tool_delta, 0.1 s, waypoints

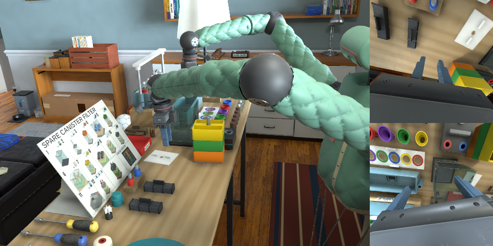R 7 470 1546, 0 100 0, 7 0 -100, 110. L -94 552 1141, 6 100 -1, 22 0 98, 31. Base. Camera 717, -2 39 92, 100 5 0

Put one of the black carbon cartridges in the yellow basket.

R500500500500500500500 L526444531501503501500 B500500500
